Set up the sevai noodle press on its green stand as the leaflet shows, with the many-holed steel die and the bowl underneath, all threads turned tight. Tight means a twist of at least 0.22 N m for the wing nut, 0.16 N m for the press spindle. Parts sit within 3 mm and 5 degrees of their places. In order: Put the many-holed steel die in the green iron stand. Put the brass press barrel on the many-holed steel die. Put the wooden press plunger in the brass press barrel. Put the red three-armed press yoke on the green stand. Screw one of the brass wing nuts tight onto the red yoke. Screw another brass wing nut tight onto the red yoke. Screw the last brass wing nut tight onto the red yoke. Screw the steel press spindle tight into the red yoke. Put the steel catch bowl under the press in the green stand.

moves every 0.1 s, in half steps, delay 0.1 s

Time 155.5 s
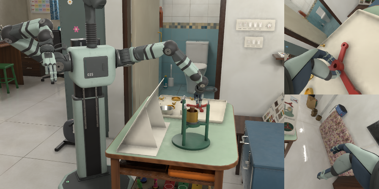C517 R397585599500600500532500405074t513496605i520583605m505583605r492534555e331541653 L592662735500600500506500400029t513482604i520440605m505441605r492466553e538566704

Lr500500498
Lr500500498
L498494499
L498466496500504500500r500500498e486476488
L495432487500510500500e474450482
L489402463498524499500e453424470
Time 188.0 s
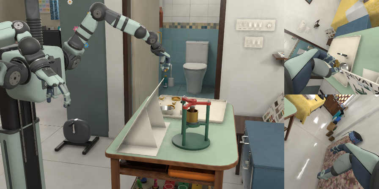C517 R429582496500600500583500445074t513496605i520583605m505583605r492534555e346538496 L530590669499600500429500430008t513473605i521452606m505453605r492464546e445513646

B518436503
B517438503
B516442502
B514447502
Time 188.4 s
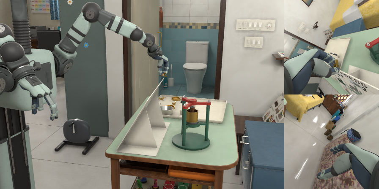C517 R426582468501600500584500446074t513496605i520583605m505583605r492534555e343538469 L525590643499600500430500429008t513473605i521452606m505453605r492464546e441513620

B513453502
B511461502
B508470501
B505480500
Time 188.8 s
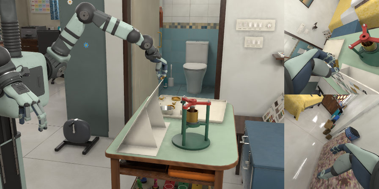C517 R424582449501600500584500446074t513496605i520583605m505583605r492534555e341537448 L522590624500600501430500429008t513473605i521452606m505453605r492464546e438513600

B503490500
B504497500
B508499501
B516497501
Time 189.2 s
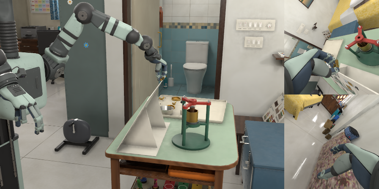C517 R424582446501600500584499446074t513496605i520583605m505583605r492534555e341537443 L522590621500600500430500429008t513473605i521452606m505453605r492464546e438513594

B525495501
B533492501
B540491502
B545490502
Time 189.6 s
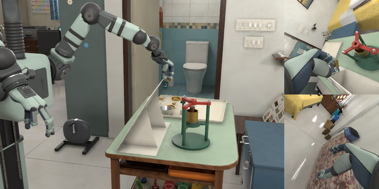C517 R434582440501600500584500446074t513496605i520583605m505583605r492534555e349538437 L532590615500600500430500428008t513473605i521452606m505453605r492464546e446513589

B550489502
B554488502
B557487503
B558487503
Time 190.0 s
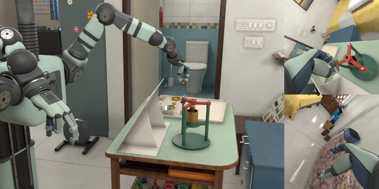C517 R452582428501600500585499447074t513496605i520583605m505583605r492534555e367538425 L549590604500600500431500428008t513473605i521452606m505453605r492464546e463513578

B559487502
Li497510496 B558488502
B556488502
B553488503
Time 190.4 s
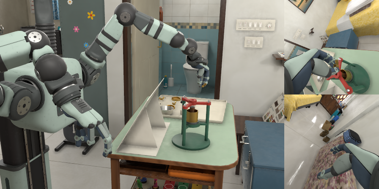C517 R474582414500600500585500447074t513496605i520583605m505583605r492534555e388538411 L570590591499600500431500427008t513473605i521452606m505453605r492464546e483513564

B549489502
B543490502
B537492501
B530493501
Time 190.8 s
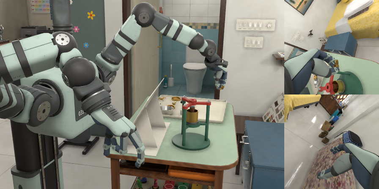C517 R491582403500600500585500448074t513496605i520583605m505583605r492534555e406538399 L586590580499600500432500427008t513473605i521452606m505453605r492464546e500513553

B523495501
B515497501
hold
hold
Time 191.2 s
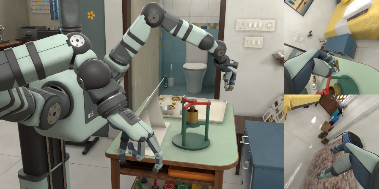C517 R499582398500600500586500448074t513496605i520583605m505583605r492534555e415538393 L593590576499600500432500427008t513473605i521452606m505453605r492464546e508513548

hold
hold
hold
hold
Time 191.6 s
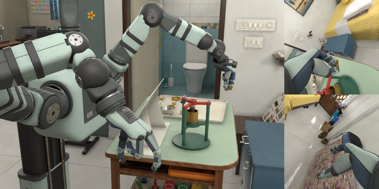C517 R498582399501600500586499448074t513496605i520583605m505583605r492534555e416538393 L592590577500600500432500427008t513473605i521452606m505453605r492464546e509513547

hold
hold
hold
hold
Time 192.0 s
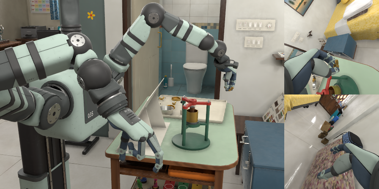C517 R499582399500600500586500448074t513496605i520583605m505583605r492534555e416538393 L593590576499600500432500427008t513473605i521452606m505453605r492464546e509513547

hold
L497476508500492500500
L492454519500482500500
L484454538500462500500
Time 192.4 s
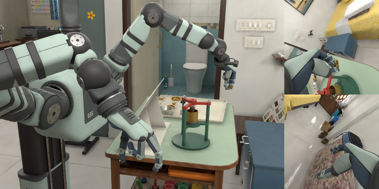C517 R499582399500600500586500448074t513496605i520583605m505583605r492534555e416538393 L593587577499600500435500424008t513473605i521452606m505453605r492464546e509513547

L477474552500446500500
L474498560500438500500
L474514562500434500500
L475526565500434500500
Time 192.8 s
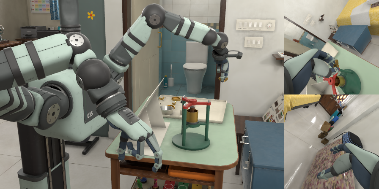C517 R498582399501600500586500448074t513496605i520583605m505583605r492534555e416538393 L588583587500600500467500405008t513473605i521452606m505453605r492464546e510514547

L473534564500434500500
L473544561500436500500
L473550557502440501500
L479558549502450501500
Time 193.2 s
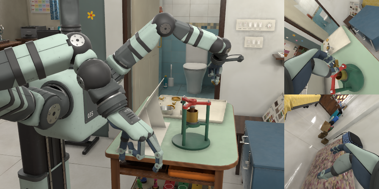C517 R499582399501600500586500448074t513496605i520583605m505583605r492534555e416538393 L583591600500600499514499401008t513473605i521452606m505453605r492464546e519522549

L484560538500462500500
L490554522500476500500
L492542512500488500500
L496526502
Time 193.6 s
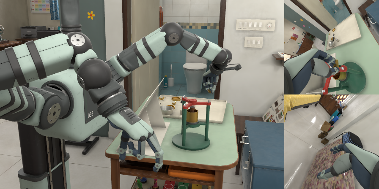C517 R499582399500600500586500448074t513496605i520583605m505583605r492534555e416538393 L580603607500600500538500407008t513473605i521452606m505453605r492464546e527531554

L496514499
hold
L497502501
hold
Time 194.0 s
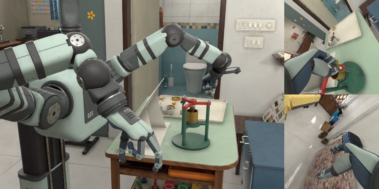C517 R499582399501600500586500448074t513496605i520583605m505583605r492534555e416538393 L580606607500600500538500408008t513473605i521452606m505453605r492464546e528532555

hold
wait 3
L498496499
hold
hold
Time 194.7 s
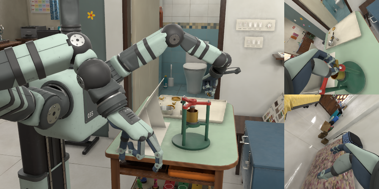C517 R499582399500600500586500448074t513496605i520583605m505583605r492534555e416538393 L580606607500600500538500407008t513473605i521452606m505453605r492464546e528532555

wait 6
L496502502
L496504502
L495508504
L493510503
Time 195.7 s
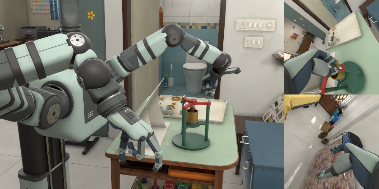C517 R499582399500600500586500448074t513496605i520583605m505583605r492534555e416538393 L580606607500600500538500407008t513473605i521452606m505453605r492464546e528532555

L492510504
L492508504
L495508504
L495508504
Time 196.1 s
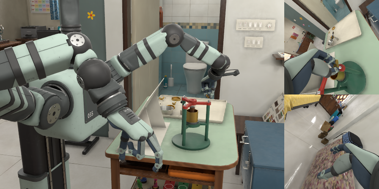C517 R499582399500600500586500448074t513496605i520583605m505583605r492534555e416538393 L579608607500600500538500407008t513473605i521452606m505453605r492464546e528532556

L495508504
L496506502
L496506502
L497506501
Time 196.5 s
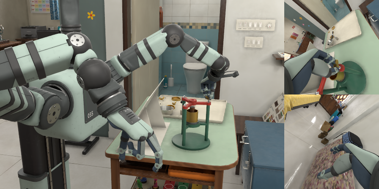C517 R499582399500600500586500448074t513496605i520583605m505583605r492534555e416538393 L578610608500600500538500408008t513473605i521452606m505453605r492464546e528533557

L497506501
L497504501
L497506501
L497506501
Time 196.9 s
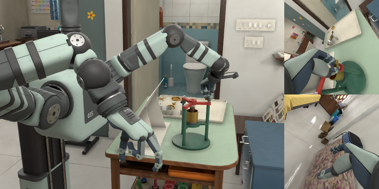C517 R499582399500600500586500448074t513496605i520583605m505583605r492534555e416538393 L578611608500600500538500407008t513473605i521453606m505453605r492464546e528533557

L499506502
L498506503
hold
hold
